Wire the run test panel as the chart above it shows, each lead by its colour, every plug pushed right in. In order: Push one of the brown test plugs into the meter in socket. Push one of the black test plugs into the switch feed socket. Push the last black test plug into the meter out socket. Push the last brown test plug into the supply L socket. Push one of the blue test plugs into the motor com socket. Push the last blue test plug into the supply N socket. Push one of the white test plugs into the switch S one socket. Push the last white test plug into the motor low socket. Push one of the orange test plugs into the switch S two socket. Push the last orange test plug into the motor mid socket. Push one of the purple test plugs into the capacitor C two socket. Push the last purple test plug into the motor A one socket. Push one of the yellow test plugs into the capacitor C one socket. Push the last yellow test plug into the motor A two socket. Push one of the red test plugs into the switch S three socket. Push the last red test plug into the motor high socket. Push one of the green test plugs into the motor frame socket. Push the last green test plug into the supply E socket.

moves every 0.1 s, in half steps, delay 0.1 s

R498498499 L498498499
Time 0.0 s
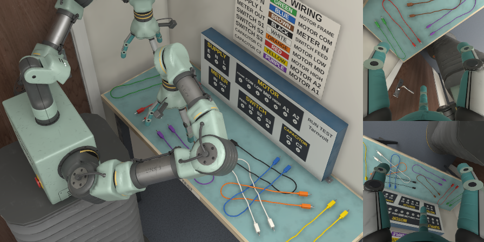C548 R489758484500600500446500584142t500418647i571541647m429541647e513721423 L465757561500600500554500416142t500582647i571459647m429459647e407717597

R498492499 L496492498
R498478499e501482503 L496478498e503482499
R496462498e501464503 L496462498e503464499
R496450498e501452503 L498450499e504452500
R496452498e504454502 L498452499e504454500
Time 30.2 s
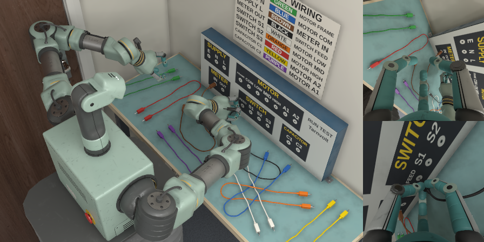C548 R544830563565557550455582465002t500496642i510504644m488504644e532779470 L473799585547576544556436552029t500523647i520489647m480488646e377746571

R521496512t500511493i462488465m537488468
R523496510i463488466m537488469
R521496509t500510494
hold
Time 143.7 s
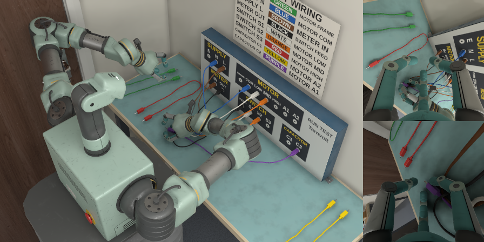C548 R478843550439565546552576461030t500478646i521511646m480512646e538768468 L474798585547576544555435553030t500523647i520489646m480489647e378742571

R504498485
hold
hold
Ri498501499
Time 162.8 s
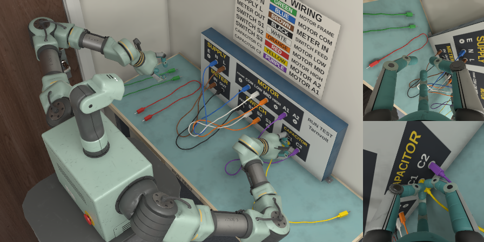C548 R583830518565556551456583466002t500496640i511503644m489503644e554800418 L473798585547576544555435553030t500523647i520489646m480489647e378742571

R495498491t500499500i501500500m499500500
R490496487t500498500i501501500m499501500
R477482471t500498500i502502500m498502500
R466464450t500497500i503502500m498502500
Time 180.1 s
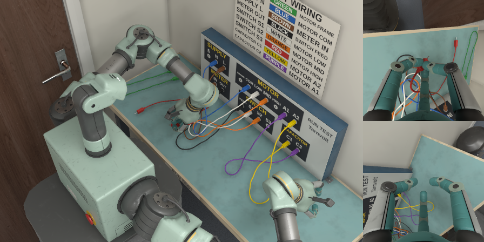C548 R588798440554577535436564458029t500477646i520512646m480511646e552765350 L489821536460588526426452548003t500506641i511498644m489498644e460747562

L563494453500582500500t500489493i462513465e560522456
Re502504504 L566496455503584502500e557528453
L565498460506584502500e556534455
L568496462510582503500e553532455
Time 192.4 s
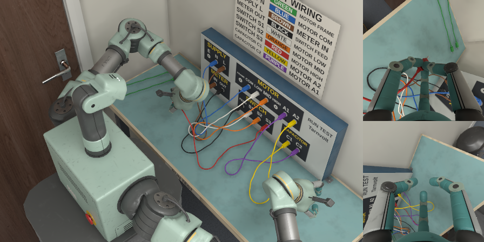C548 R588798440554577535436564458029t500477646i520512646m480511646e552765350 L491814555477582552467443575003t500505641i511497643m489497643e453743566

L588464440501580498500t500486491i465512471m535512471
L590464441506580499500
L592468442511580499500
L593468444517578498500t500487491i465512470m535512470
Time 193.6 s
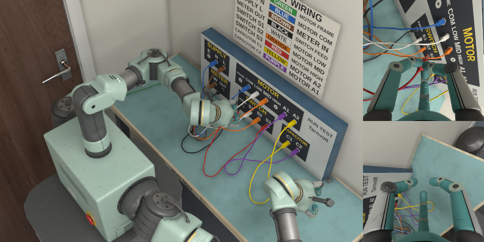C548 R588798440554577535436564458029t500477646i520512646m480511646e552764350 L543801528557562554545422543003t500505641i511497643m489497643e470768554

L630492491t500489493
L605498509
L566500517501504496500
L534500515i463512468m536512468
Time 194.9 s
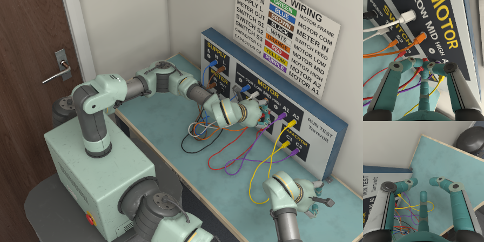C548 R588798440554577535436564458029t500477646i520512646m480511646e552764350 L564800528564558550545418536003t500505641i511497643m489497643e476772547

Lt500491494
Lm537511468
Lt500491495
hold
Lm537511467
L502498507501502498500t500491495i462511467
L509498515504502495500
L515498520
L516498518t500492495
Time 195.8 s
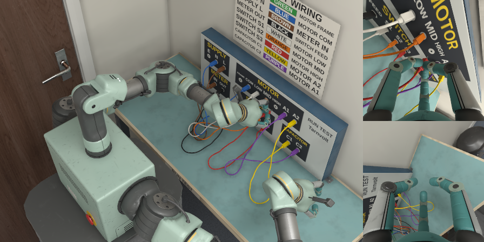C548 R588798440554577535436564458029t500477646i520512646m480511646e552764350 L565800529565557551545418535003t500506642i511497643m489497643e475772548

L514498514i462510467
L511496511
L511496511m537510467
L513496513i463510468m537510468
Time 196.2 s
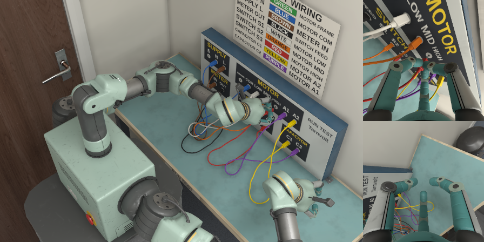C548 R588798440554577535436564458029t500477646i520512646m480511646e552764350 L568801532565556551544417534003t500506641i511497643m489497643e475771547

L514496514t500493496i463510469
L516498515
L518498516
L516498518501500498500i463510470m537509469
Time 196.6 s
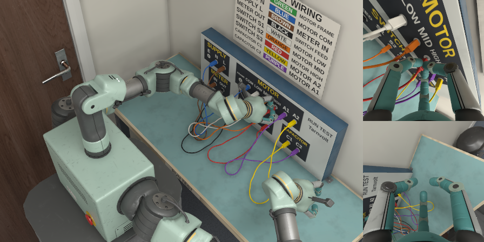C548 R588798440554576535436564458029t500477646i520512646m480511646e552764350 L570800533565556551544417534003t500505641i511496643m489497643e476771547

L516498518t500494497
Lt500484488i469516474m531515474
hold
hold
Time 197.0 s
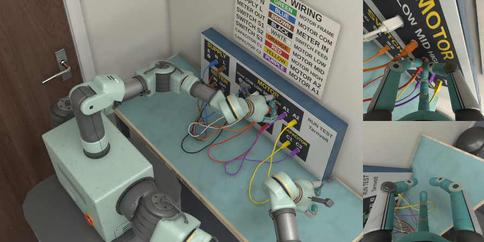C548 R588798440554576535436564458029t500477646i520512646m480511646e552764351 L571800534566556551544417534003t500504640i511495643m489497643e476770547

hold
hold
hold
L501500506t500490494i478511485m522510485
L493500499t500498498i494503497m506503497
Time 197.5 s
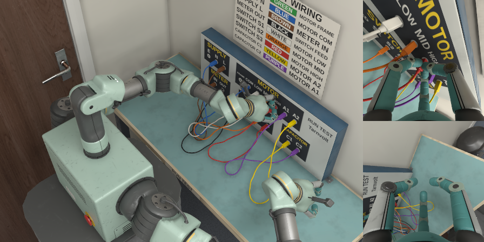C548 R588798440554576535436564458029t500477646i520512646m480511646e552764351 L571800534566556551544417534002t500504640i512496643m489497643e476770547

L490500497t500501500i501500500m499500500
L485496493t500502500i502499500m498499500
L464480484t500503500i502498500m498498500
L439462477t500503500i502498500m497497500
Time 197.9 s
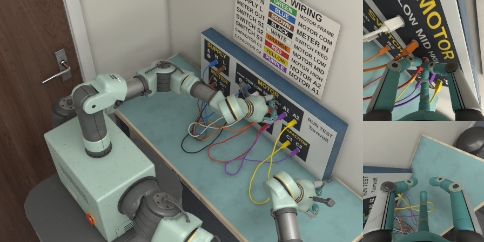C548 R589799440554577535436564458029t500477646i520512646m480511646e552764350 L570800533566556551544417534008t500507640i514495644m486496644e476771547

L403446484504502495500t500503500i502498500
L375442503507502491500t500505502i502498501m498497501
L356454531516504480500t500509504i503497502m497496502
L350468555524504470500t500510505i503496502m497496502
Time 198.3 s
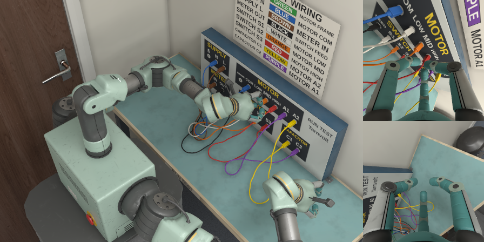C548 R588798440554576535436564458029t500477646i520512646m480511646e552764350 L553792532569551552541414531016t500513642i516493645m484493644e467770555

L349484574529506460500t500509504m497496502
L352496587533508455500i502497501
L356506595532510454500t500503501m498498501
L361512599530510455500t500502501e297504566
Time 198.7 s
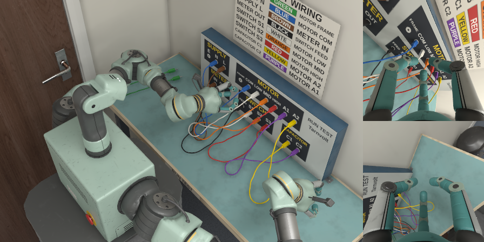C548 R588798440554577535436564458029t500477646i520512646m480511646e552764350 L531790545580525555521403514027t500521646i519489646m481489646e442775569

L365518603525512461500
L371522605520512468500
L376528611515514478500
L379532614509514489500
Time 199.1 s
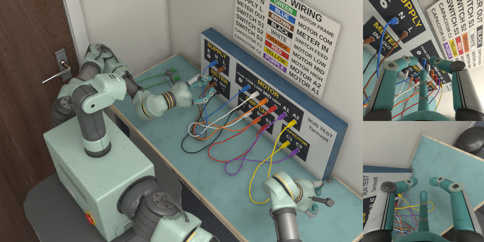C548 R588798440554577535436564458029t500477646i520512646m480511646e552764350 L511793562585503552502400502029t500523647i519489646m480489647e410773576

L384536617502514501500e318444486
L390540617494514513500e336438475
L394546618487512526500e350434468
L397552620481512536500
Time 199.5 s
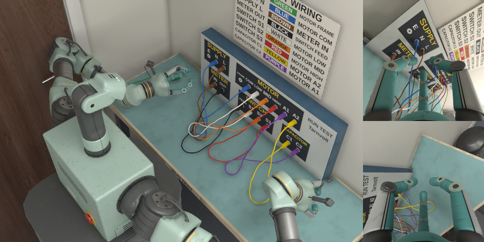C548 R588798440554577535436564458029t500477646i520512646m480511646e552764350 L494799581589507546506400503029t500523647i519489646m480489647e382764573

L403560622478510547500
L410564620475510551500
L423568613476510550500
L436568600477510545500
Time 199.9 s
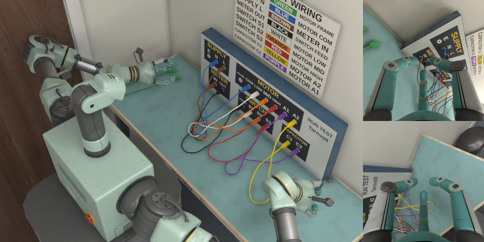C548 R588798440554577535436564458029t500477646i520512646m480511646e552764350 L479811600585535539532406513029t500523647i519489646m480489647e367757567

L451576594480508538500
L464588594484506533500
L479596585490504525500
L492592568
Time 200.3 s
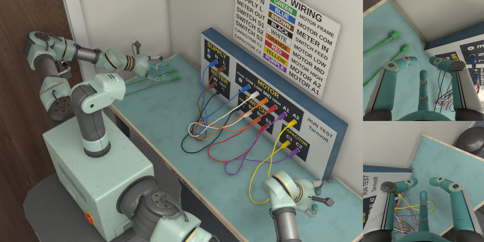C548 R588798441554577535436564458029t500477646i520512646m480511646e552764350 L473825615578554531550416520029t500523647i519489646m480489647e373755570

L502578542498502509500
L504552524
L503528510
hold
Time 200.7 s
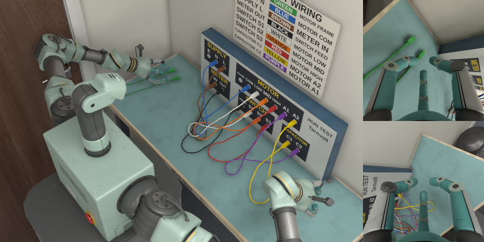C548 R588798441554577535436564458029t500477646i520512646m480511646e552764350 L473835621576557530553418520029t500523647i519489646m480489647e379761572

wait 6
L500496497
hold
L500496497
hold
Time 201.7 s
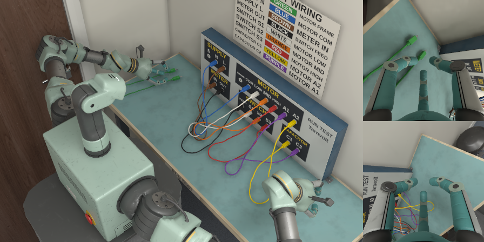C548 R588798441554577535436564458029t500477646i520512646m480511646e552764350 L473836621576557530553418520029t500523647i519489646m480489647e379762572

hold
L518502504
L535510510
L550520514498500499500
L554528515
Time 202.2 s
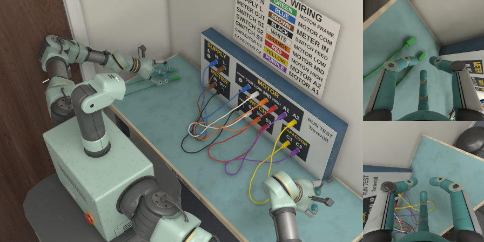C548 R588798440554577535436564458029t500477646i520512646m480511646e552764350 L477837622576557530553418520029t500523647i519489646m480489647e383764573

L544534512
L529536508
L513528503
Lt500495500i497502500m503502500
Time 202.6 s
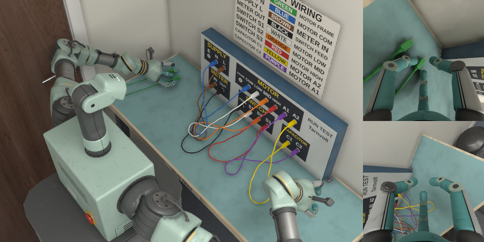C548 R588798441554577535436564458029t500477646i520512646m480511646e552764350 L483843624577557529553418521029t500523647i519489646m480489646e390769574

L500506500i492505501m509505500
Lt500494500i497501501m505501500
L501504498t500495500i496501500m505501500
Lt500496498i495501498m504501498
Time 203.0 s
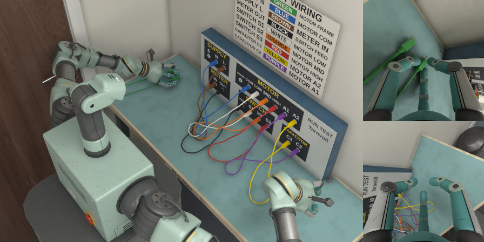C548 R588798440554577535436564458029t500477646i520512646m480511646e552764350 L484844624577557530553418521016t500516647i514493646m486493646e390770574

Lt500487494i483508491m517508491
Lt500479488i472514481m527514481
Lt500478485i469516474m531516475
Lt500486491i472512479m528512479
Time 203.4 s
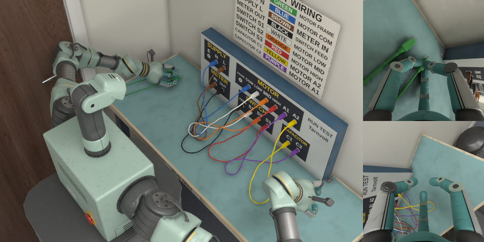C548 R588798441554577535436564458029t500477646i520512646m480511646e552764350 L484845624577557530553418521003t500506642i511498645m489497644e390771574

Lt500484489i468514473m532514474
Lt500483488i466515471m534515471
Lt500482487i465515470m534515470
hold
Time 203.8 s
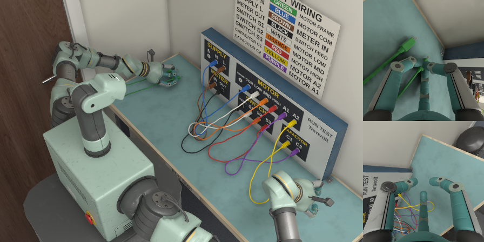C548 R588798441554577535436564458029t500477646i520512646m480511646e552764350 L484845624577557530553418521002t500505641i511498644m489498644e390771574

Lm535515470
hold
Lt500483488
hold
Li464514469m535514469
L498486496
L495464491
L491434475
L487406452502498497500
L488390424503494492500
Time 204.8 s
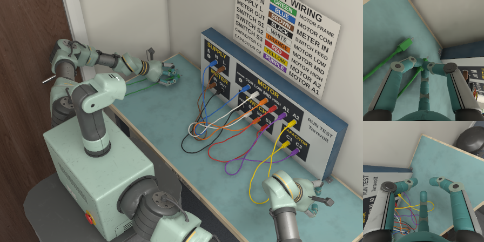C548 R588798441554577535436564458029t500477646i520512646m480511646e552764350 L483839622577557530553418521002t500505641i511498644m489497644e387763574

L497388401504490488500e436442485
L511392383505488484500
L524402373507486485500
L537408369507484485500t500484489i464513469m536513469
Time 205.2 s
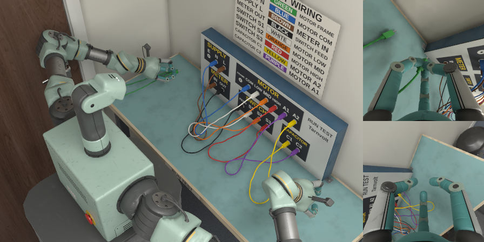C548 R588798440554576535436564458029t500477646i520512646m480511646e552764350 L483822608578551536547414521002t500505641i511498644m489497644e377756572

L550416366507484488500
L563422366505482491500
L573430366502482497500
L583438369499482502500i463513468m536514468
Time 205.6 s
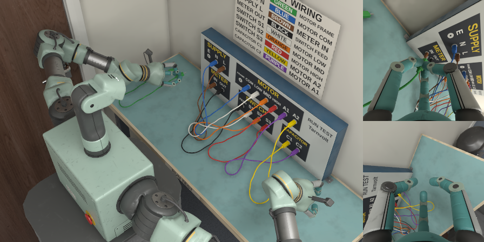C548 R588798440554577535436564458029t500477646i520512646m480511646e552764350 L491809587577545544539411523002t500505641i511498644m489497644e384756574

Re502502504 L592446377497484508500e681474529
L605454387494484511500e707466516
L618460397492484514500e722454497
L631472418492486514500t500485490i463513467
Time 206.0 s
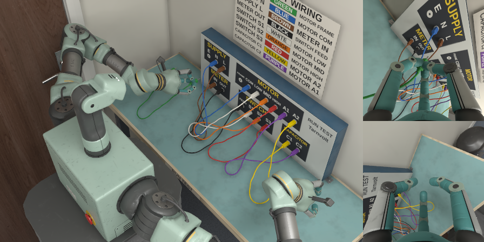C548 R588798441554577535436564458029t500477646i520512646m480511646e552764350 L506801569572549550540413529002t500505641i511498644m489497644e413751578

L640484445494490511500
L633494480497494508500
L611500509m537513467
L577500522
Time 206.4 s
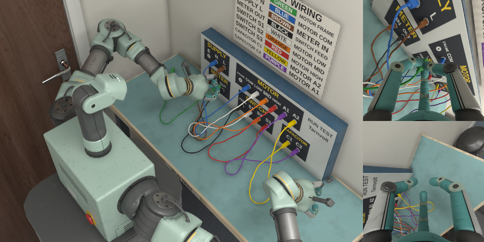C548 R588799440554577535436564458029t500477646i520512646m480511646e552764350 L528799561566555552543416534002t500505641i511498644m489497644e438747573

L545500520
Lt500486491i462513467
hold
L499498502
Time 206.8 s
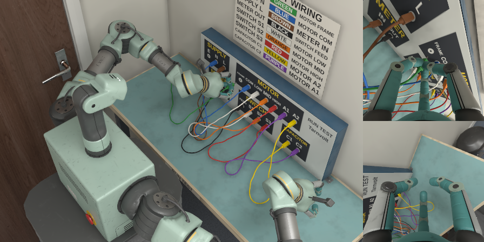C548 R588798440554577535436564458029t500477646i520512646m480511646e552764350 L536800563565555552543417534002t500505641i511498644m489497644e442748572

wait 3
Lt500487492i462513466m538513466
hold
L494498501
hold
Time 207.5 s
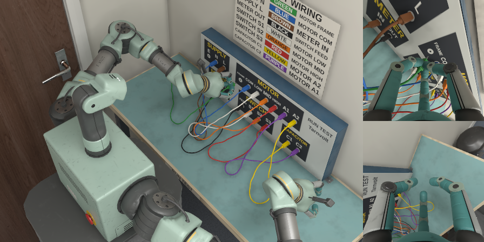C548 R588798440554577535436564458029t500477646i520512646m480511646e552764350 L536800564566555552543417534002t500505642i511498644m489497644e442748572

hold
L496498502i461512465m538513465
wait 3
L505498507
L514498514499500502500t500488492
L518500516
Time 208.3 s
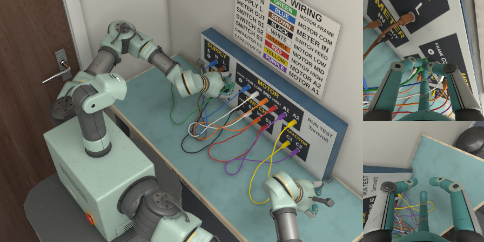C548 R588798440554577535436564458029t500477646i520512646m480511646e552764350 L536800564565555552543417534002t500505642i511497644m489497644e442748572

L516498515
L513498513t500488493
L510498510
L508498509t500489493
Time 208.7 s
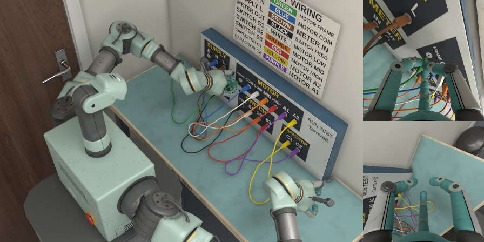C548 R588798440554577535436564458029t500477646i520512646m480511646e552764350 L539800567565556551544417535002t500505642i511498644m489497644e443748571

L505498507
hold
L502498504i461512465
hold
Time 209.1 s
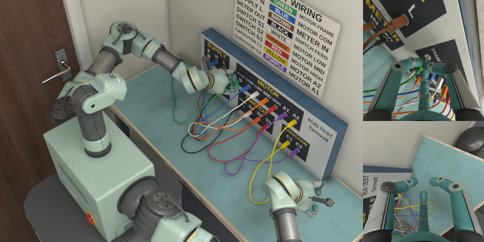C548 R588798440554577535436564458029t500477646i520512646m480511646e552764350 L540800568565556551544417534003t500505642i511497644m489497644e443748571

hold
Lt500490494i461511466m538512466
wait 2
L503498505
L507498508
L511498512i462511467m538512467
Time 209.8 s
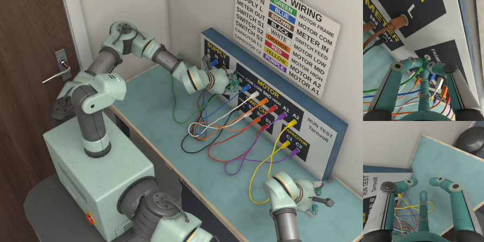C548 R588798440554577535436564458029t500477646i520512646m480511646e552764350 L541800568565556551544417535002t500505642i511497644m489497644e443748571

L514498514
L516498515t500491495
L518498516
L518498516m538512466
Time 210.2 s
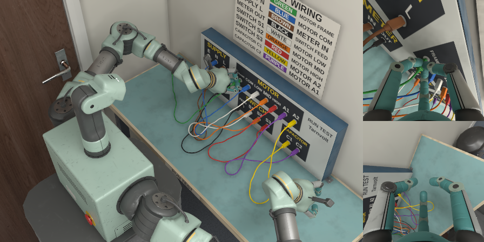C548 R588798440554576536436565458029t500477646i520512646m480511646e552764350 L542800569565556551544417535002t500505641i511496644m489496644e444748571

Li461511466
Lt500482486i466517470m533517471
hold
Lt500483487
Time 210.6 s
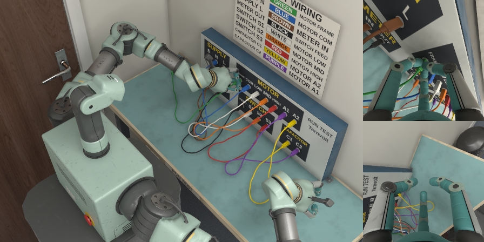C548 R588798440554576535436564458029t500477646i520512646m480511646e552764350 L543800569565556551544417535002t500504641i511496644m489496644e445748571

hold
L507500508t500488492i472513480m527513480
L500500503t500496498i490505495m510505495
L494500498t500501500i500499500m500499500
L491500495t500502500i501499500m499499500
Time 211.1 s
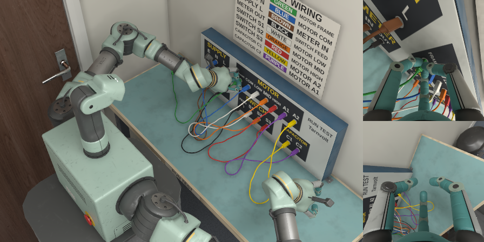C548 R588798440554577535436564458029t500477646i520512646m480511646e552764350 L543800569565556551544417534003t500504641i512497645m488497645e445748571

L483498492t500503500i502498500m498498500
L465482483t500504500i503498500m497498500
L439466477t500512504i506494501m494494501
L405458494500492500500t500514505i505494501m493493501
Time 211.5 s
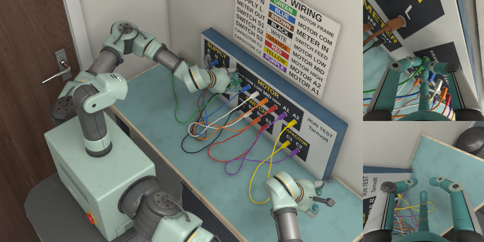C548 R589799440554577535436564458029t500477646i520512646m480511646e552764350 L540799568565556551544417534013t500510642i516494645m484494645e442747572

L379464521499484502500m495494501
L370482555498472503500t500506502i502497501m498497501
L370502581496462502500t500503501e410494520
L379522598495454503500e421504516
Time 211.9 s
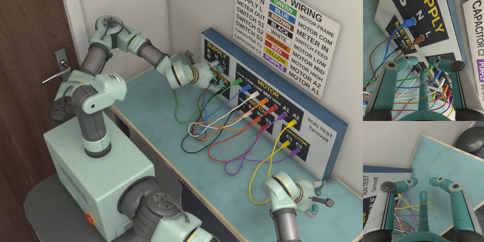C548 R588798440554576535436564458029t500477646i520512646m480511646e552764350 L520795573558557558540418540029t500522646i520489646m480488646e428744575

L387536607495450503500e432510512
L395544613495448503500
L399552614495446503500
L405560616495444503500
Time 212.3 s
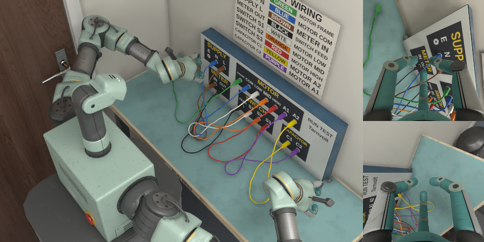C548 R588798440554577535436564458029t500477646i520512646m480511646e552764350 L503801591540560570529420552029t500522646i520489647m480489646e417746577

L411570616493444505500
L418580613495446503500
L425588611495450503500
L434600603494458501500
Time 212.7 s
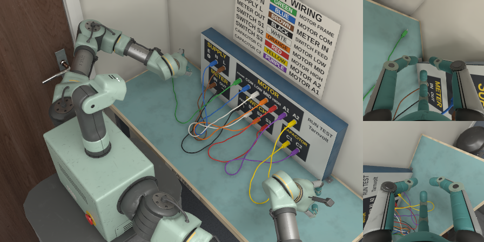C548 R588798440554577535436564458029t500477646i520512646m480511646e552764350 L489814610517563576514422561029t500522646i520489647m480489646e414752578

L441608594497464500500e517548498
L456604572497476500500e518550496
L472592549e524544496
L486562527
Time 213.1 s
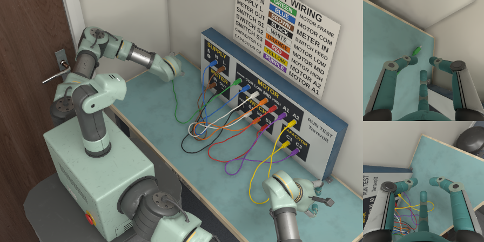C548 R588798441554577535436564458029t500477646i520512646m480511646e552764350 L482830623504565576504424565029t500522646i520489647m480489646e416760577

L493536512
hold
L497502500
hold
